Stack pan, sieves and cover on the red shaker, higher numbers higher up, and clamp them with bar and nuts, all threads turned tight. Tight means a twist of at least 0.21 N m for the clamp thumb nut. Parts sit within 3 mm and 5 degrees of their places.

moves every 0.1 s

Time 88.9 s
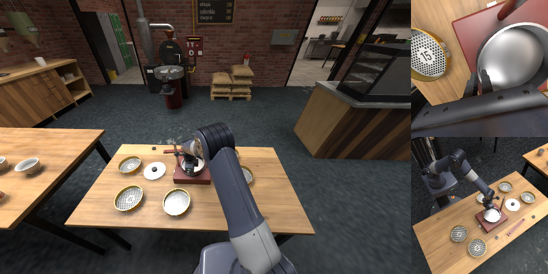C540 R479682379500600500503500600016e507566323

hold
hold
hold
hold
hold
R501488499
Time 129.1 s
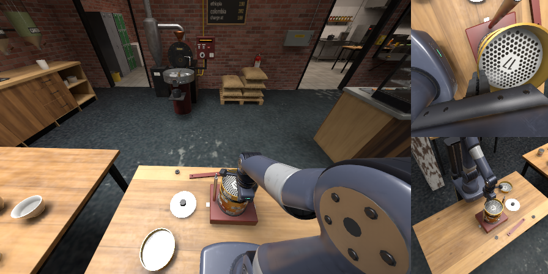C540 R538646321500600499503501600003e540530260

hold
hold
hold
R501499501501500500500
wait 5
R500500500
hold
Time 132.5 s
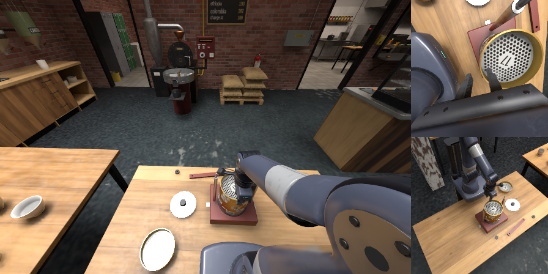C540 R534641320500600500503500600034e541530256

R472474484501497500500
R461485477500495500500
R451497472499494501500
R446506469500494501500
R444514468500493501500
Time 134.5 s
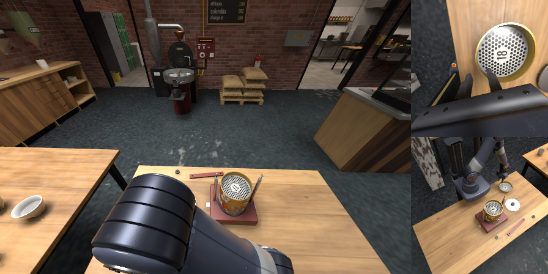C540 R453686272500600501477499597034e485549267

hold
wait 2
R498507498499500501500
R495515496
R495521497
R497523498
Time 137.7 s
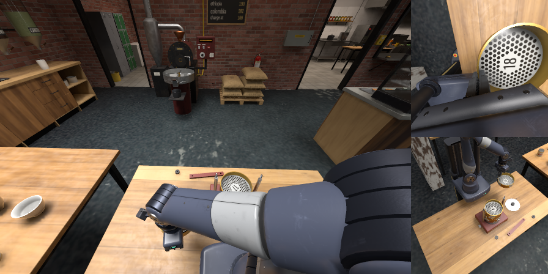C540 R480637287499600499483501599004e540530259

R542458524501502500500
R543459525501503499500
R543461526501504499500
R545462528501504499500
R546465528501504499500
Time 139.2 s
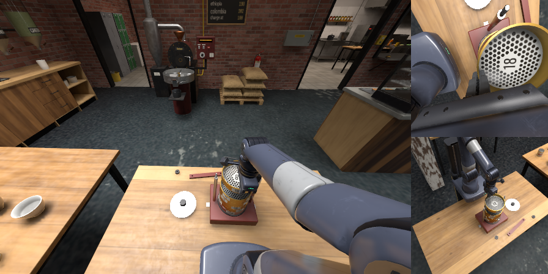C540 R537632321500600499503501600004e541530249

R501526500
R501515500
R500506500
hold
hold
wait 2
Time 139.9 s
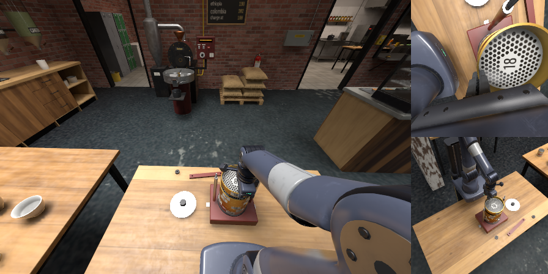C540 R537638322500600499503501600004e541530254

R500503499
R500506499
R500509499501500500500
R500510500
R501509500
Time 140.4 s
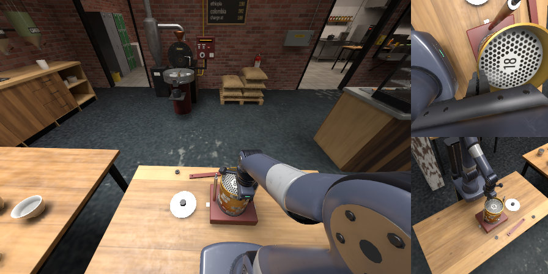C540 R537643321500600499502501600004e541530257

R501505500
R500502500
hold
hold
hold
R501500500499500500531
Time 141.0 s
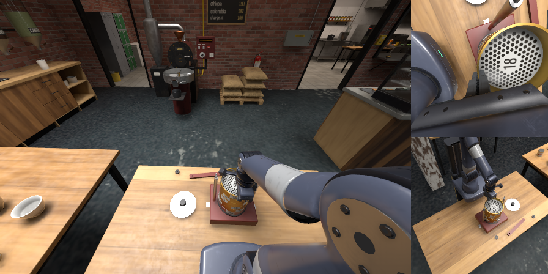C540 R537644321500600500503500600004e541530258

hold
hold
hold
hold
hold
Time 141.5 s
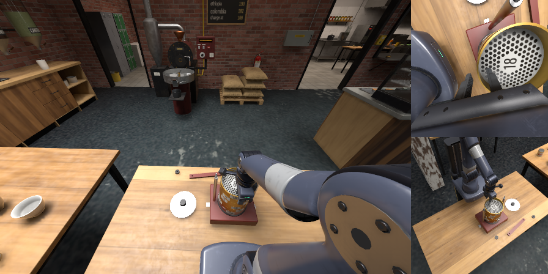C540 R537644321500600499503501600035e541530258

hold
hold
R500488499
R499476499
R494467499501503500500
R487466499501507500524
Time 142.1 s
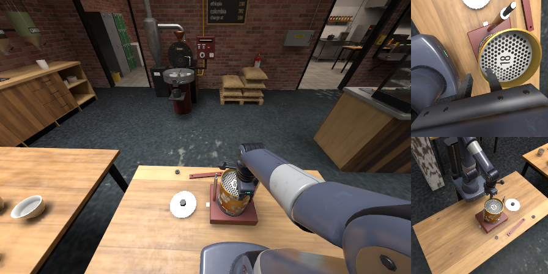C540 R535633321500600500506500600035e541530251

R476471499500512500500
R465479499500517500500
R452491498500523500500
R441502499500529501500
R438514502499532501500
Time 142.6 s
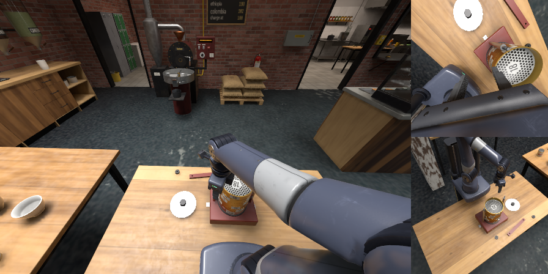C540 R510627320500600501546499589059e544530251

R441523506499533501500
R448534511500533501500
R455544515500532501500
R463549519500529501500
R468553522500528501500
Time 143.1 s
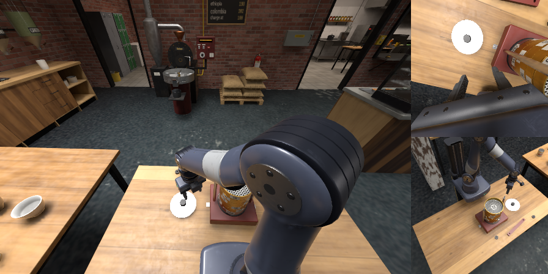C540 R485648328501600500587499549059e527532276

R472556523501528501500
R475556523501526501500
R477556521501524501500
R480555519500522501500
R485547515500516501500
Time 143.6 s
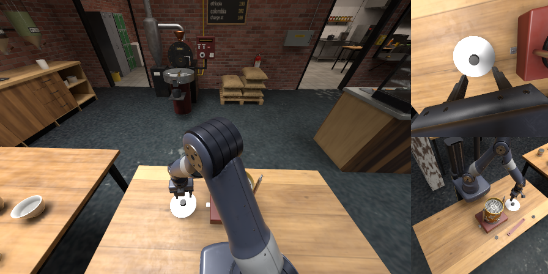C540 R472678339501600500600499506059e505548300

R491538511501511501500
R496525506501507501500
R499514502
R500507500
hold
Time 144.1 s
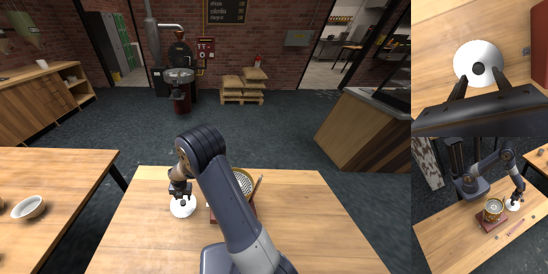C540 R470688342500600500600500497059e498557308

hold
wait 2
R500507499
R498515498
R498521498
R499522499500500500500
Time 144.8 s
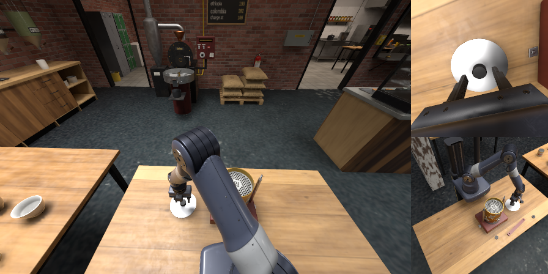C540 R469695341500600500600500498059e495561310

R500517499
R501511499
R501505499
hold
hold
hold
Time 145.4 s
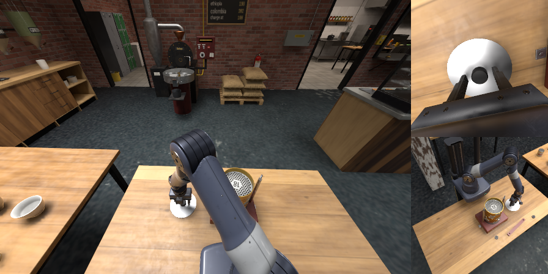C540 R469700341500600500600500498059e493565312

R501499499500500500460
R501499500500500500460
R501499500500500500460
R501499499500500500460
R500499499500500500464
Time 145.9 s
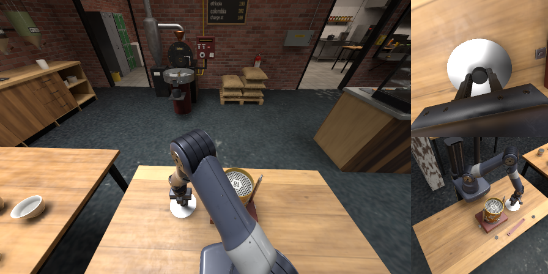C540 R469699341500600500600500498035e493565312

hold
R501493500
R501483500
R503470497
R506458493
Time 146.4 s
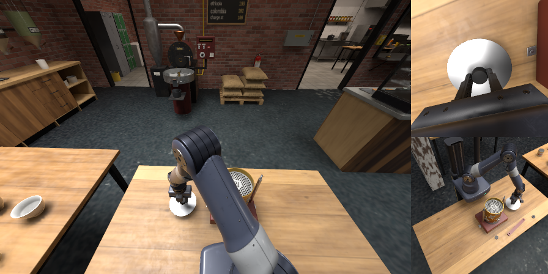C540 R469690340500600500600500498035e496560309

R511450487
R516447480
R522448474
R527450470500499500500
R530453468
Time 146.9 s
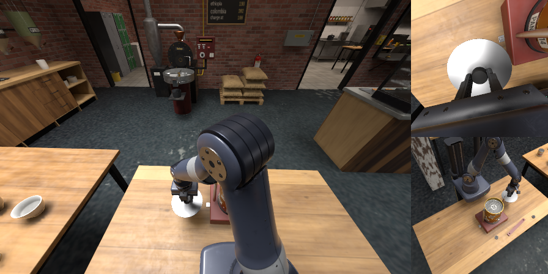C540 R480663328500600501600500498035e513540290

R532454467499498500500
R533457467
R535457467500498499500
R538457469
R540459472499499500500
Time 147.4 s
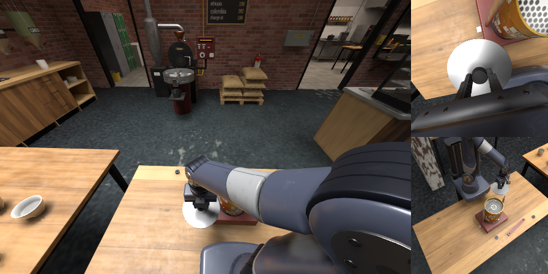C540 R499639310500600501600500501035e539530261

R545461478
R550465487
R554472498500501499500
R558480510500503499500
R553489523500503499500
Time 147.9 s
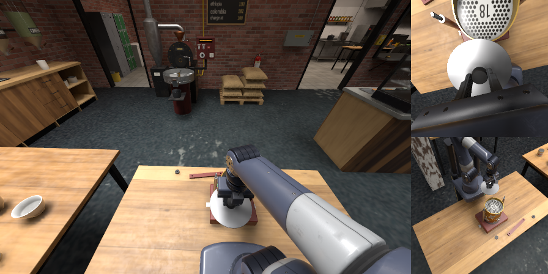C540 R527624309499600500600501499035e549534234

R544495533500502499500
R529502542500501498500
R515509550
R506512551
R502511544
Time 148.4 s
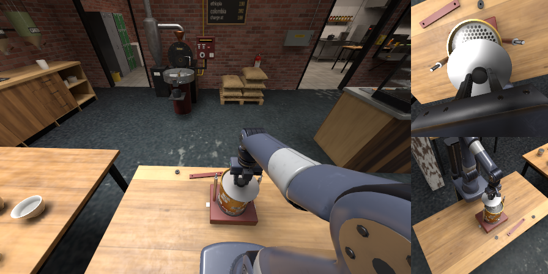C540 R537627331500600499600500498035e541530254

R502508533
R502505522
R501502511
R500500504
hold
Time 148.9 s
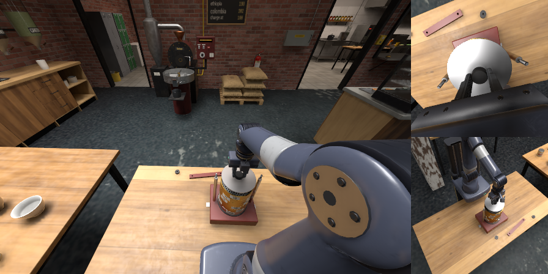C540 R538629339500600500600500498035e540530265

hold
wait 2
R501503500
R500506500
R500510500
R500513499
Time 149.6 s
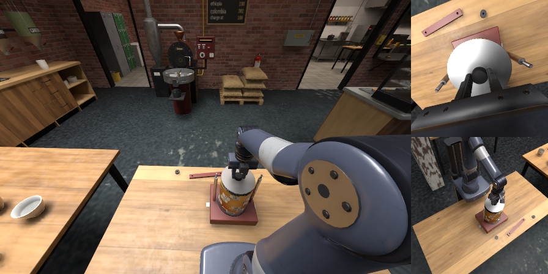C540 R537633340500600500600500498035e540530267

R501513499500501501500
R501510499
R501507500500500500500
R500505499
hold
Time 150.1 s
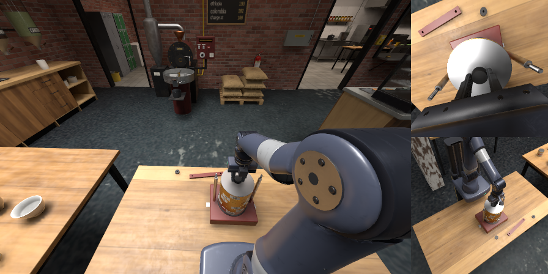C540 R538638339500600500600500497035e540530270

hold
hold
R501500500500500500523
hold
hold
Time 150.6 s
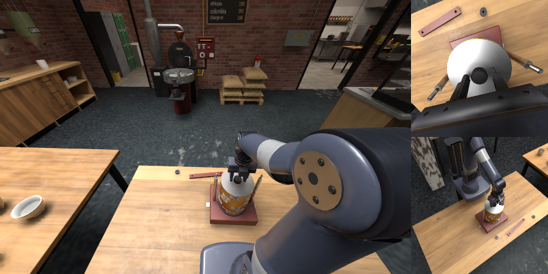C540 R538638339500600500600500497054e540530271

hold
hold
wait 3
R500488499
R500476500
R497470505500503500500
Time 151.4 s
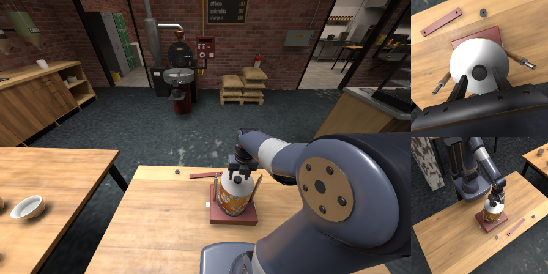C540 R538633339500600500600500497058e540530267

R493468511500506501492
R488475519500511501500
R482485526499516500500
R475501536499521500500
R471514542500526500500
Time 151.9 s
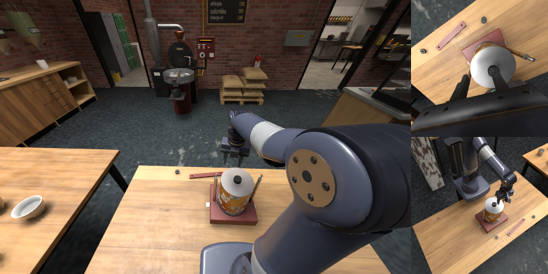C540 R529623352500600500596500472050e538531275

R469524545500529500500
R469531544500529500500
R471538540501528500500
R474545535501528500500
R477551530501528500500
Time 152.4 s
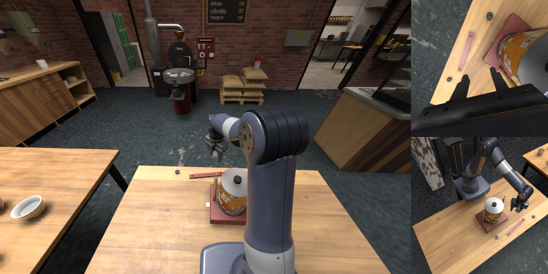C540 R512641374500600499568499427050e530542303

R480555525501527501500
R482557519501524501500
R485559516501523500500
R487560514501522500500
R488557512501519500500
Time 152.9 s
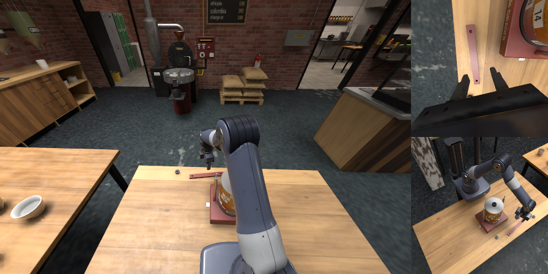C540 R503673385500600499528499404050e521560323

R491548509501514500500
R495537505501509501500
R499524502501505501500
R500514500
R501506500
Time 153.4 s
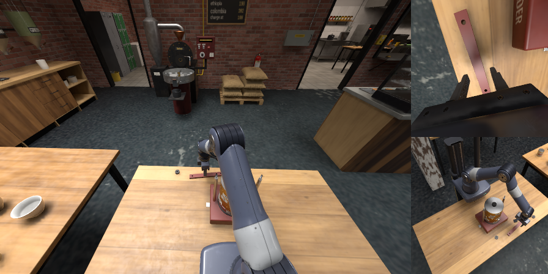C540 R499691388500600500512500401050e517572332

hold
hold
hold
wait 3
R501498498
hold
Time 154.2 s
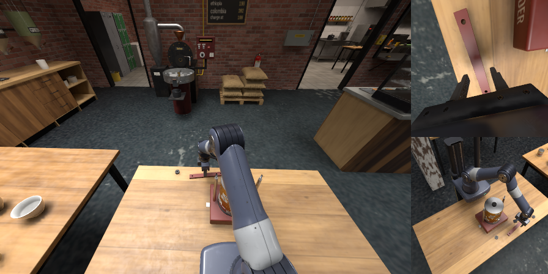C540 R500692388499600500512500401050e517572332

hold
hold
R499507500500501500500
R498514501
R498520501501501499500
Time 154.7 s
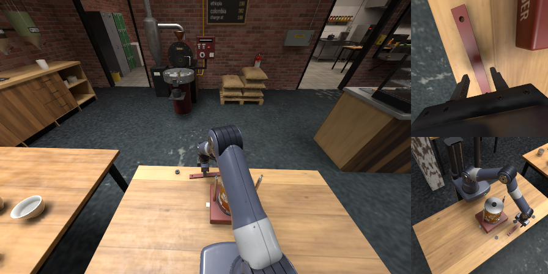C540 R499696389500600500511500401050e516575333

R499521500
R500517499
R501510499
hold
hold
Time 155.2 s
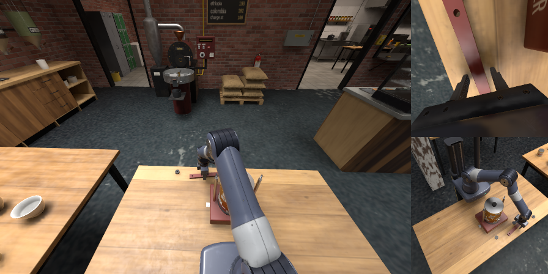C540 R499703389500600500511500401050e515580336

hold
R500499499500500500460
R500499499500500500460
R501499499500500501460
R501499499500500501460
hold
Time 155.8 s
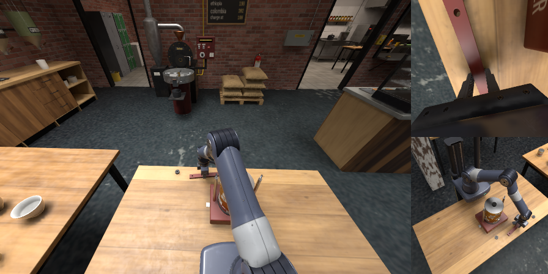C540 R499702389500600500511500401028e515580336

hold
R500493499
R500483499
R502472498
R504462496
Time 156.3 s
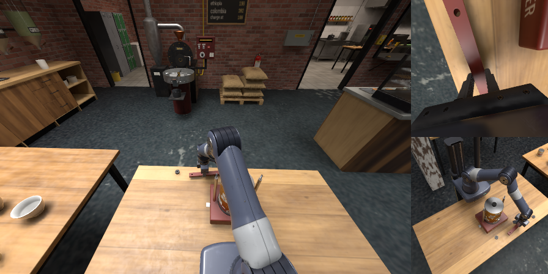C540 R499696388500600500511500401028e516575333

R506452494500499500500
R508444491
R509440490500499499500
R510438490500498499500
R511440488
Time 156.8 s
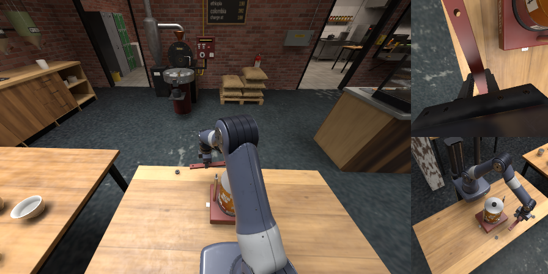C540 R502666384500600501513501401028e521556319

R512440487
R513440485
R516442483
R519443479499501500500
R523446475499503500500
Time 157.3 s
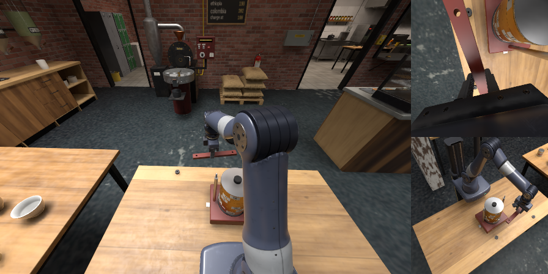C540 R510635376500600500513500401028e529541301

R526452471500504500500
R531455467500505500500
R533467464500506500500
R534483464499507500500
R530499468499507499500
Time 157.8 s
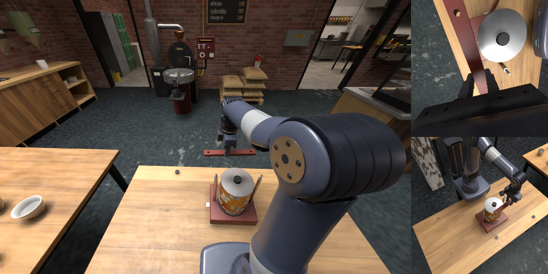C540 R526616358499600501503501400028e538532278

R524512475500505499500
R515517484500503500500
R507514492
R502508497
R501503499
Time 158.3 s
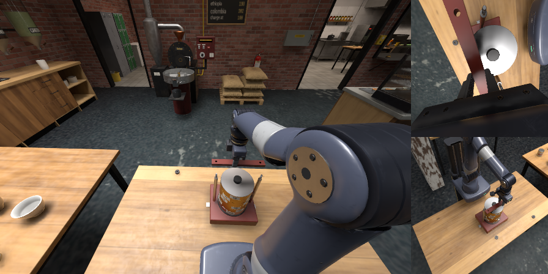C540 R533622351500600500497500400028e539531273

hold
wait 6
R500500500
hold
hold
hold
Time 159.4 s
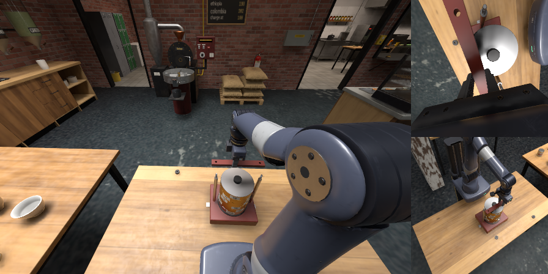C540 R533623351500600500497500400028e539531273

R501499492500501499500
R501499484
R501500478500500500500
R501501476
R500503481
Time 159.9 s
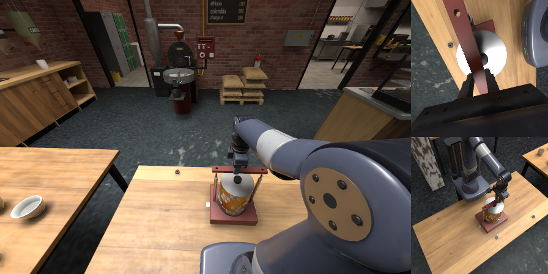C540 R533623341500600500497500400028e540530266

R500504489
R501505495
R501505498
R500507499
R500507500
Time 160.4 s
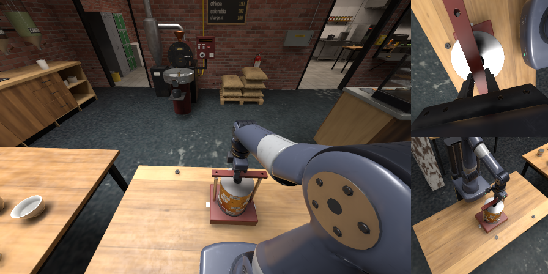C540 R533627339500600500497500400028e540530264

R501504500
hold
hold
hold
R500503500
R500506500
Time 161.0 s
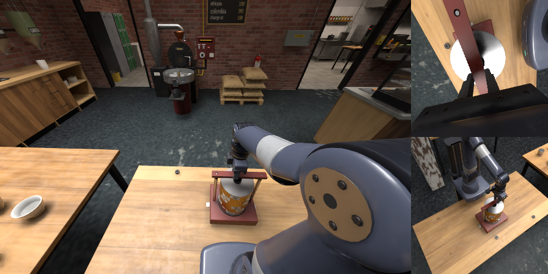C540 R533629340500600500497500400028e540530265

R499507499
R499506499
R501503501
R502501502
R503501500
